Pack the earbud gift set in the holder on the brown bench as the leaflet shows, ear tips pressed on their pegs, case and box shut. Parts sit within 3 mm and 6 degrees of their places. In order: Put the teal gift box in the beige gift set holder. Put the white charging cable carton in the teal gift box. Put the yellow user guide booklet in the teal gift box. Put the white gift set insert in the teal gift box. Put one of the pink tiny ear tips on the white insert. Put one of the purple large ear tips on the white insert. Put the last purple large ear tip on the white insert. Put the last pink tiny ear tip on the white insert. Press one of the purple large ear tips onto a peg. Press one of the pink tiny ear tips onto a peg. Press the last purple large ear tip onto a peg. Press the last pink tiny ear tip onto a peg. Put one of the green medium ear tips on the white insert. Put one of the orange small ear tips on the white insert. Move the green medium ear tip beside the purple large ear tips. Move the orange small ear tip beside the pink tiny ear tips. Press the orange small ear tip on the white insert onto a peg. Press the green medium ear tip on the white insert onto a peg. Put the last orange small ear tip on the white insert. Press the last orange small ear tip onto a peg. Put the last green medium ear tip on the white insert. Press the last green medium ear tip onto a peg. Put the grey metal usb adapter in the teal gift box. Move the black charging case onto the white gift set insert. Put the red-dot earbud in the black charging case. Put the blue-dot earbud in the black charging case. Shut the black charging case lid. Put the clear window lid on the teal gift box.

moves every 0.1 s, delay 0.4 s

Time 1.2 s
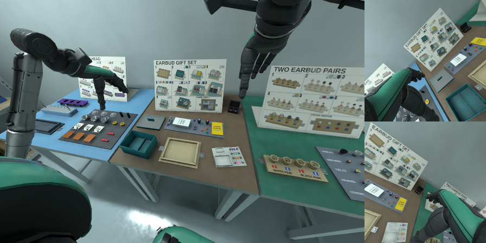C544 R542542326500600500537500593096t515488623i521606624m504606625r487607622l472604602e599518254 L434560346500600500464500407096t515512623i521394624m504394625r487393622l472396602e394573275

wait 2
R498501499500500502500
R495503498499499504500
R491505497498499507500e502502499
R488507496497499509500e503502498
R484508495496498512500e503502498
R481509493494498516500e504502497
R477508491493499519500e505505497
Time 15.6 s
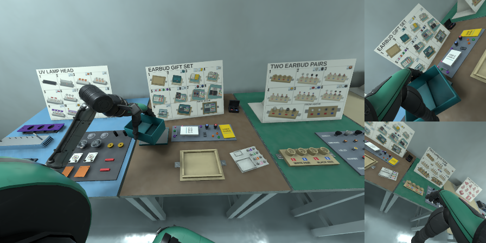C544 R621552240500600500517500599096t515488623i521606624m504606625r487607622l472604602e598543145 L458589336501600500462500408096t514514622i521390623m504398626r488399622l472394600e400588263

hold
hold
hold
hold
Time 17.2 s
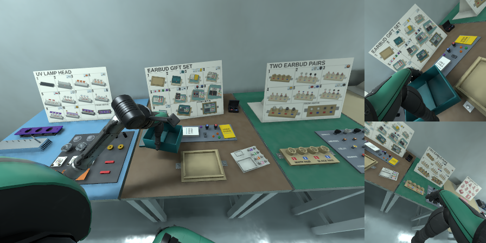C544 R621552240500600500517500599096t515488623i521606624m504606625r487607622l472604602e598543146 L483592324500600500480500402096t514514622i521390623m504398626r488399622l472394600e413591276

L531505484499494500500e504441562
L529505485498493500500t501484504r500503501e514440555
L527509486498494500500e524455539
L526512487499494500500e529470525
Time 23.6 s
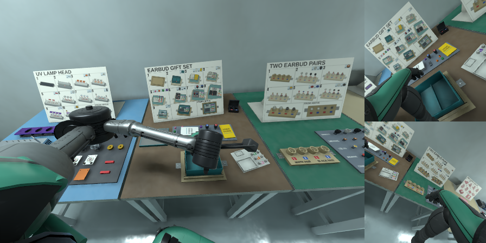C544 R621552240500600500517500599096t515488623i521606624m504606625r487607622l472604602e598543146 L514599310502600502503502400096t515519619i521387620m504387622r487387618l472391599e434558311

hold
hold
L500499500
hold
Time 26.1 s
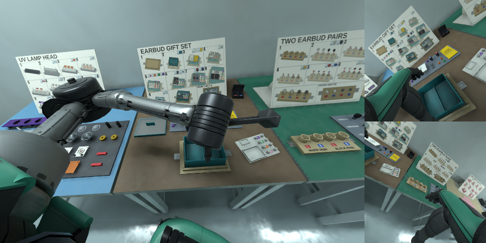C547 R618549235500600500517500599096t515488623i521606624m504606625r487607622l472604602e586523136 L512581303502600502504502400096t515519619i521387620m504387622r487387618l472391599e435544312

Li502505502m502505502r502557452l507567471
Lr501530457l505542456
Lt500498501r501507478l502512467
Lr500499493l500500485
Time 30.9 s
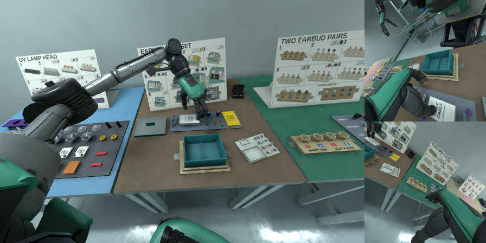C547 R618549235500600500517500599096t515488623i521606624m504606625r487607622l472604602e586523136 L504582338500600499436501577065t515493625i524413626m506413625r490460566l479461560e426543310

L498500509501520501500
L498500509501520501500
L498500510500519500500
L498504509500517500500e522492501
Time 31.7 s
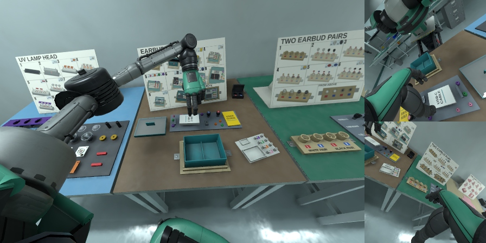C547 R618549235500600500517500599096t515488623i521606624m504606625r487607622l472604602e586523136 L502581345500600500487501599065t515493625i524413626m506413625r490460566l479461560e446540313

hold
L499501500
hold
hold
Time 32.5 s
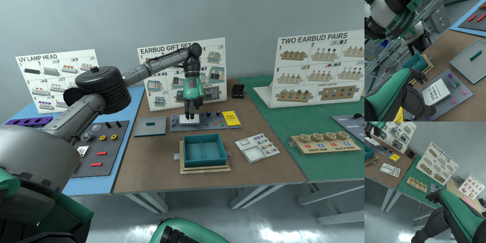C547 R618549235500600500517500599096t515488623i521606624m504606625r487607622l472604602e586523136 L502588348500600500503500600065t515493625i524413626m506413625r490460566l479461560e451539313

L496520496
L498520497
L499519498
L500515499
L499509500
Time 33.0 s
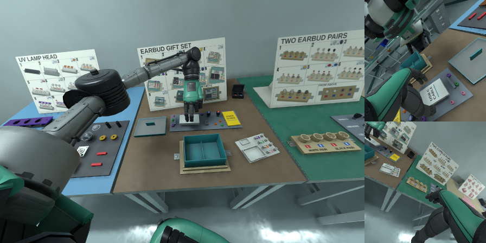C547 R618549235500600500517500599096t515488623i521606624m504606625r487607622l472604602e586523136 L501593346500600500503500600065t515493625i524413626m506413625r490460566l479461560e449541313

hold
hold
hold
hold
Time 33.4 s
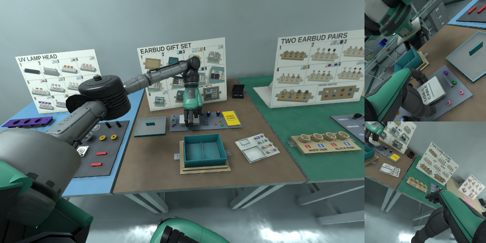C547 R618549235500600500517500599096t515488623i521606624m504606625r487607622l472604602e586523136 L501600346500600500503500600065t515493625i524413626m506413625r490460566l479461560e449544313

Lt500499500i499502500m500503500
Lt500493500i499507500m500508500
Lt500489500i500511500m500512500
Lt500490500i500511500m500511500
Lt500501500i500500499m500501500
Lt500496499i500500499m500501499r500500499l500500499
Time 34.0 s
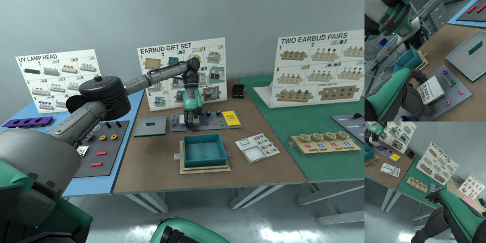C547 R618549235500600500517500599096t515488623i521606624m504606625r487607622l472604602e586523136 L501600346500600500503500600060t515491625i524416626m506416625r490460566l479461560e449545313

Lt501490499i500502500m500502499r500500497l500500497
Lm500503499l501500497
Lt500491499i499505500m500506499r500500497
Li499506499r500500497l501499497
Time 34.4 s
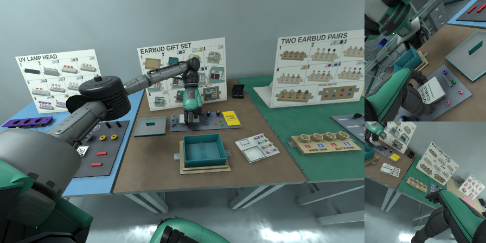C547 R618549235500600500517500599096t515488623i521606624m504606625r487607622l472604602e586523136 L501600346500600500503500600053t515489625i524421625m506421626r490460566l479461560e449545313

Lr500500497
Lt500491499r500500497l500500498
Li500504500r500500497l500500498
L500499499
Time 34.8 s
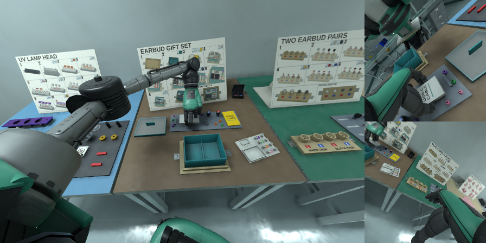C547 R618549235500600500517500599096t515488623i521606624m504606625r487607622l472604602e586523136 L501600346500600500503500600051t515487624i524421626m506421625r490460562l479461556e449545313

L500494500
L500488500r500499498l500499498
L500478500
L500470499e497485501
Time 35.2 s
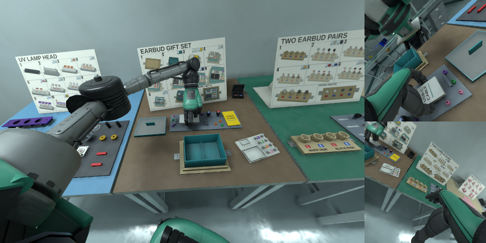C547 R618549235500600500517500599096t515488623i521606624m504606625r487607622l472604602e586523136 L501600346500600500503500600051t515487624i524422626m506422625r491460559l479460553e449545313

L500461498500498500500r499499499l500499499e495479501
L501459496500495500500e492476501
L502471490500489500500e485483501
L503487486500484500500t501490499r500498500
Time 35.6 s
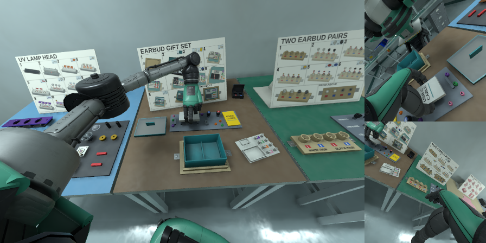C547 R618549235500600500517500599096t515488623i521606624m504606625r487607622l472604602e586523136 L501594346500600500502500600051t515487624i524422626m506422625r491459557l479459551e448543313

L503496483500481500500
L503499482500481500500
L503499482500481500500
L504499482500481500500
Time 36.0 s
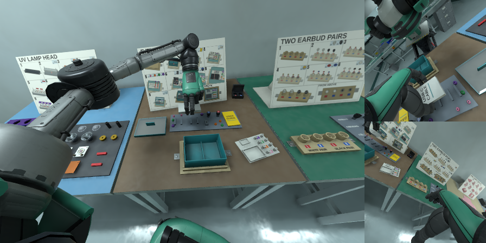C547 R618549235500600500516500599096t515488623i521606624m504606625r487607622l472604602e586523136 L502580343500600501489499599050t515487624i524422626m506422625r490458556l478458551e442534313

L504499482500481500500
L504499482500481500500
L503499482500480500500
L503499482501481499500
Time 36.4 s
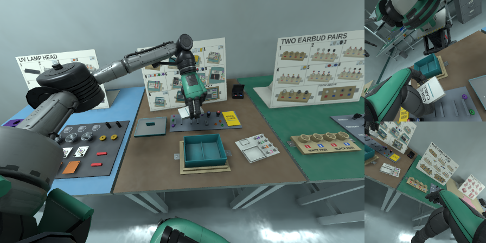C547 R618549235500600500517500599096t515488623i521606624m504606625r487607622l472604602e586523136 L503580335499600502463498593050t515487624i524422626m506422625r490457556l478458551e431536312

L503500482501481500500
L504500482500481500500
L504500482500481500500
L504499483500481500500
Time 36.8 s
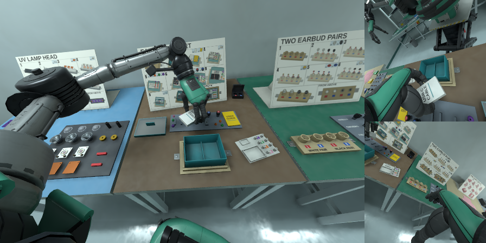C547 R618549235500600500517500599096t515488623i521606624m504606625r487607622l472604602e586523136 L505580328499600502439497579050t515487624i524422626m506422625r490457556l478458551e421536309

L503499482500481500500
L503499482500481500500
L503500482500481500500e485493491
L504499482500481500500
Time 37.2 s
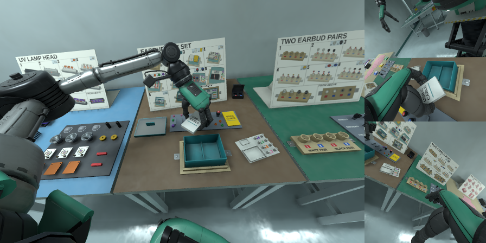C547 R618549235500600500517500599096t515488623i521606624m504606625r487607622l472604602e586523136 L506580322498600503422497562050t515487624i524422626m506422625r490457556l478458551e415536306

L504499483501481501500
L504500482501481501500
L504500483500481501500
L503500483500482500500
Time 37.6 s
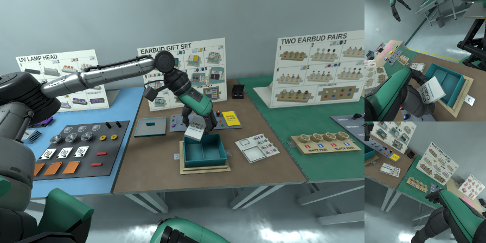C547 R618549235500600500517500599096t515488623i521606624m504606625r487607622l472604602e586523136 L508580314497600502407496536050t515487624i524422626m506422625r490457556l478458551e408534302

L503501485500484500500
L503504487500487500500
L502510492500492501500
L501513496500496500500
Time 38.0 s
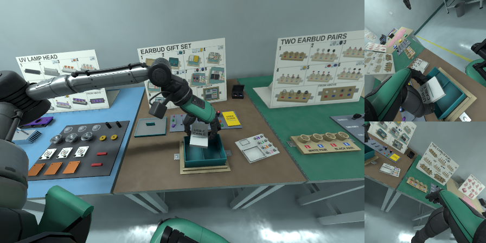C547 R618549235500600500517500599096t515488623i521606624m504606625r487607622l472604602e586523136 L509580308495600502401495513050t515487624i524422626m506422625r490457556l478458551e405533300

L500509499
hold
hold
hold
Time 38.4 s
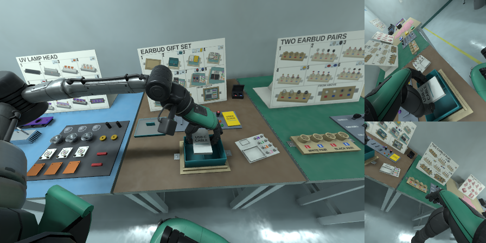C547 R618549235500600500517500599096t515488623i521606624m504606625r487607622l472604602e586523136 L510583303494600501400494497050t516487624i524422626m506422625r490457556l478458551e405533300

L500500500
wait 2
L500505499499501500500
L500510499499501499500
L501516500
L500518500500500499500
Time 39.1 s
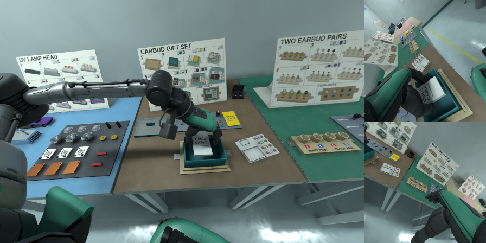C547 R618549235500600500517500599096t515488623i521606624m504606625r487607622l472604602e586523136 L510585303495600501400495496050t516487624i524422626m506422625r490457556l478458551e404534299

L500520500e499505500
L500519500e499504500
L500517500e501504501
L500515499e501504501
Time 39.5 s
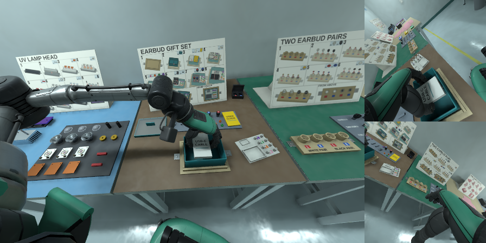C547 R618549235500600500517500599096t515488623i521606624m504606625r487607622l472604602e586523136 L510590303496600500400496497050t516487624i524422626m506422625r490457556l478458551e404536300

L500509499
hold
hold
hold
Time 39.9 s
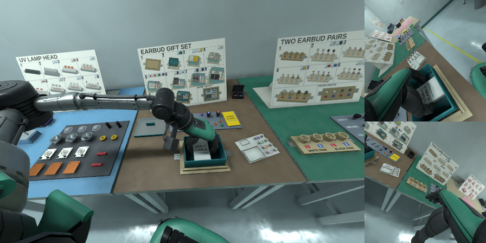C547 R618549235500600500516500599096t515488623i521606624m504606625r487607622l472604602e586523136 L510597303496600500400496497050t516487624i524422626m506422625r490457556l478458551e405538300

Lt500495500i500502500m500503500
Lt500501500i500501500m500501500
Li500499500m500499500
Lt500501500i500498500m500498500
Lt500501500i500497500m500497500
Lt500502500i500497500m500497500
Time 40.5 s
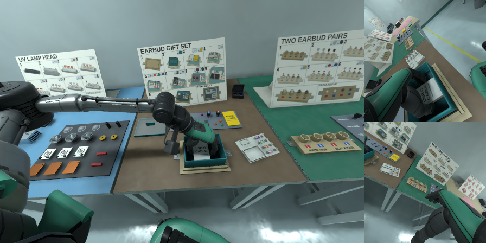C547 R618549235500600500517500599096t515488623i521606624m504606625r487607622l472604602e586523136 L510598303496600500400496497051t515488624i524421626m506422626r490457556l478458551e405538300

Lt500504500i500496500m500496500
Lt500502500m500496500r500502502l500501501
Lr500501504l501502505
Lt500499500r500501503l500501504
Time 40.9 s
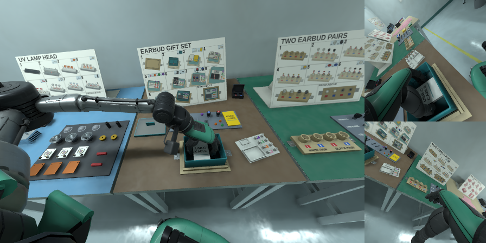C547 R618549235500600500517500599096t515488623i521606624m504606625r487607622l472604602e586523136 L510599303496600500400496497057t515490624i524418626m506419626r490457556l478458551e405538300

L500499500500500501500r500501507l501501506
L500497500500500502500r500501505
L501496501500499504500r500501505l501501504
L501495501499499507500r500500502l500500502
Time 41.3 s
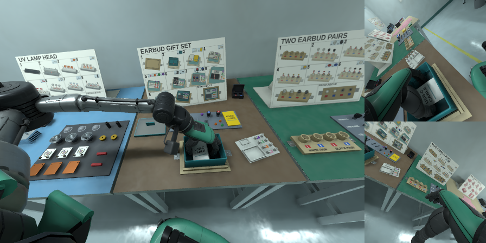C547 R618549235500600500517500599096t515488623i521606624m504606625r487607622l472604602e586523136 L510598303496600500400496497062t515492624i524416626m506415626r490458559l479460554e405538300

L500495500499499507500l500500501
L500495500499499506500
Lt500498500m500501500
L499499500500500502500t500493500i500502500m500503499r500500499l500500499
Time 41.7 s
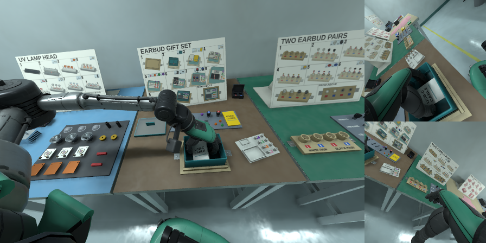C547 R618549235500600500517500599096t515488623i521606624m504606625r487607622l472604602e586523136 L510597303492600500400492496061t515491624i524416626m506415626r490460565l479461559e406537301

L498500500t500496500i500504500m500505500r499500500l501500500
L497500499t500497500i500502500m500502500r499500500l501500500
L497500499i500501500m500501500r500500501l500500501
Li500501500m500501500
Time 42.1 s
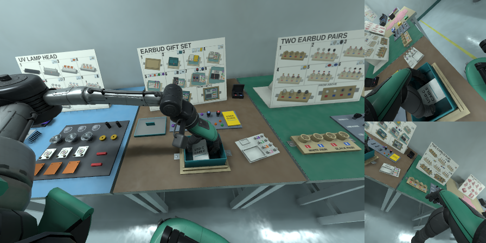C547 R618549235500600500517500599096t515488623i521606624m504606625r487607622l472604602e586523136 L510596303485599499401485496058t515489624i524416626m506416625r490460566l479461559e410536303

L498501500t500495500i500503500m500503500r500500499l500500499
L497501500t500499500i500502500m500502500r500500499l501500500
Lt500496500i500505500m500505500r500501500
L498500500t500496500i500505500m500505500r500500501
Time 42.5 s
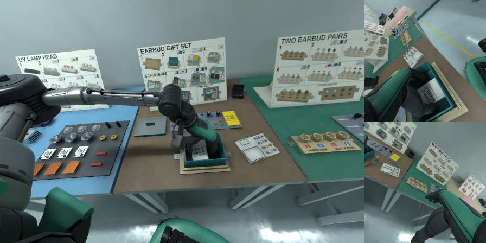C547 R618549235500600500517500599096t515488623i521606624m504606625r487607622l472604602e586523136 L509596303484599499401484496053t515486624i524418626m506419625r490460566l479461560e409536303

L498500500i500506500m500505500
L497500500t499496500i500506500m500505500
L497500499t499496500i500506500m500505500
Lt500496500m500505500
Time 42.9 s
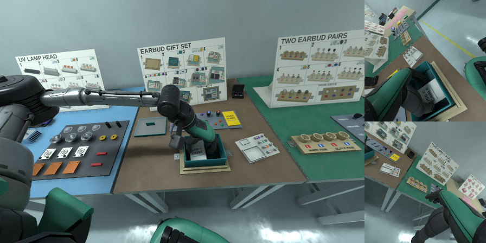C547 R618549235500600500517500599096t515488623i521606624m504606625r487607622l472604602e586523136 L508596303484599499401484496043t516482624i524424626m506424625r490460566l479461560e408536302

L498500500t500499500m500501500
Lt500495499i500504499m500503499r500500499l500500499
Lt500498500i500501500m500501500l499500500
Lt500497500i500501500m500502500
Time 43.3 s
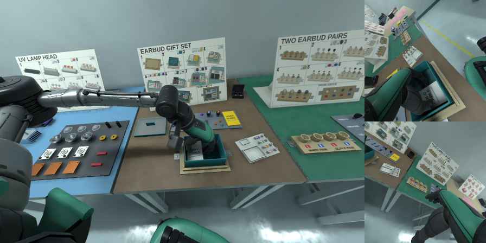C547 R618549235500600500517500599096t515488623i521606624m504606625r487607622l472604602e586523136 L507596303484599499401484496032t515477624i524431626m506430625r490460566l479461560e407536301

Lt500501500i500499500m500500501
L500497500i500499500r500500501l501500500
L500492500t500501500m500499500
L500485500
L500478500
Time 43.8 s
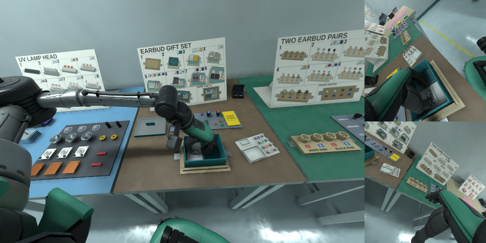C547 R618549235500600500517500599096t515488623i521606624m504606625r487607622l472604602e586523136 L507596303484599499401484496026t515474624i524433625m506432625r490460566l478461560e407536301

L500473500
L500472500
L500476500
L500482500
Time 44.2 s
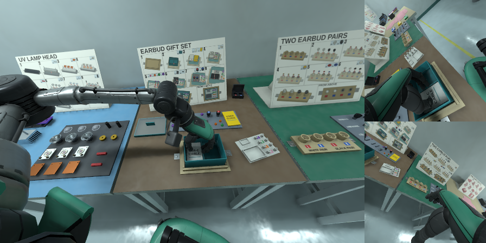C547 R618549235500600500517500599096t515488623i521606624m504606625r487607622l472604602e586523136 L507591303484599499401484496028t515475624i524432625m506431625r490460566l479461560e406534301

L500489500e501493500
hold
hold
hold
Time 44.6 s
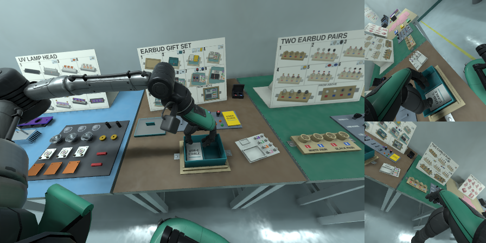C547 R618549235500600500517500599096t515488623i521606624m504606625r487607622l472604602e586523136 L507581303485599499401485496028t515475624i524432625m506431625r490460566l479461560e406532301

hold
hold
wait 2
Lt500501500i500498500m500501500
Lt500509502i499489502m499509494
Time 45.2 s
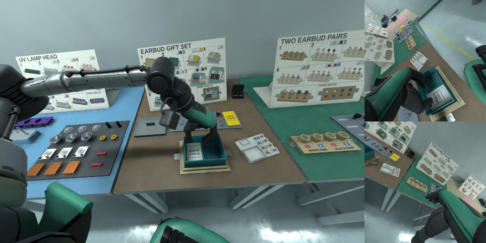C547 R618549235500600500517500599096t515488623i521606624m504606625r487607622l472604602e586523136 L507580303484599499401484496028t515475624i524432626m506431625r490460566l479461560e406530301

Lt500521502i497479502m499522477
Lt500527500i496471499m500522462
Lt500526497i494478497m501511462
Lt500518497i494487497m501503474
Li496493498m500500489
Lm500501496
hold
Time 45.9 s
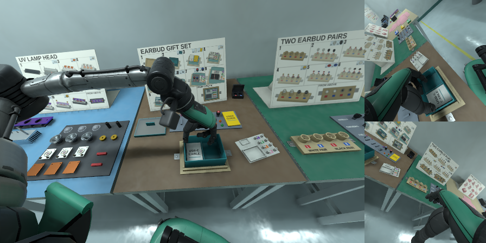C547 R618549235500600500517500599096t515488623i521606624m504606625r487607622l472604602e586523136 L507580303484599499401484496054t515499626i520405627m506455593r490460566l479461560e406530301

L503500503t500495501i499510501
L507500509500500499500t500489502i499511502
L515500517500500498500t500486501i500511501
L522500525500499497500t500488497i500511494
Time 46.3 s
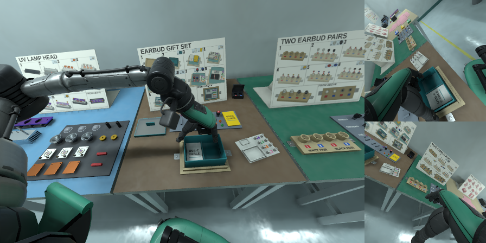C547 R618549235500600500517500599096t515488623i521606624m504606625r487607622l472604602e586523136 L507580303484599499401484496072t515512623i515394624m506456575r490460566l479461560e406530301

L529500533501499496500t500490492i500511489
L534501539501499495500t500493491i500504493e531501515
L538501542501499495500t500497495i500502494e534501515
L539501544501499495500t500498497i500501500e536503514
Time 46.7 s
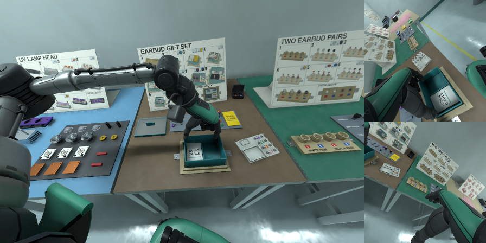C547 R618549235500600500517500599096t515488623i521606624m504606625r487607622l472604602e586523136 L511580307486599499401486496052t515499625i515408626m506456575r490460566l479461560e409531302

L538501544501499495500t500496499i500505499m500500498r500500499l500500499e537506512
L538501544501499495500t500499496i500500498m500500499l500500499e538507510
L537502543501499494500t500498499i500502499e539508508
L536506541501499495500t500495500i501504499m500500498r500500498l500500498e540510505
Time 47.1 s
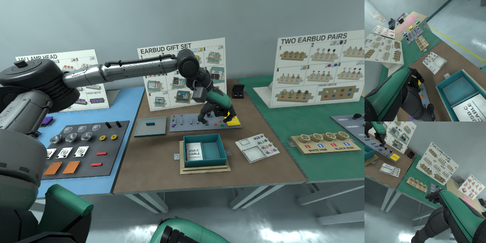C547 R618549235500600500517500599096t515488623i521606624m504606625r487607622l472604602e586523136 L525581323492600499401492494039t515490616i515417615m506456575r490460566l479461560e421531308

L529515533501499496500t500501499i500499499m500500501r500500501l500500501e533512502
L519525521501499497500r500500501
L509530511
L503525504
